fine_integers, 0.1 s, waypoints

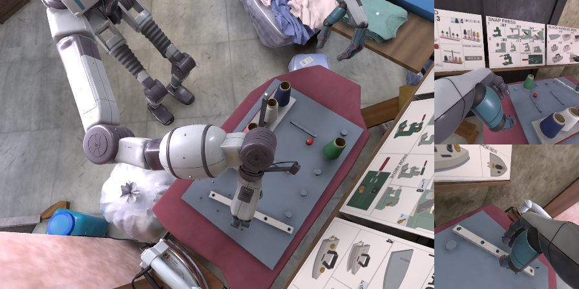R 921 -299 863, 0 0 -100, 30 -95 0, 31, tips 21 32 153, 34 84 154, 9 84 154. L 812 241 983, 2 -60 -80, -100 -4 0, 54, tips 21 -21 153, 34 -95 154, 9 -95 155. Base. Camera 977 -396 1736, -28 20 -94, 74 67 -8
92132,-29924,86296,31048,4750,20,3130,2129,3192,15337,3354,8370,15425,925,8353,15418,81186,24109,98256,18974,-18195,6267,5404,2091,-2078,15291,3389,-9514,15433,879,-9528,15451,0,0,0

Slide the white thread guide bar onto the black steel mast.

91968,-29954,84040,31068,4897,122,3097,2128,3204,15338,3352,8314,15476,924,8390,15394,81150,24027,98219,18984,-18201,6260,5424,2088,-2091,15292,3393,-9519,15430,880,-9515,15451,-3,-1,0
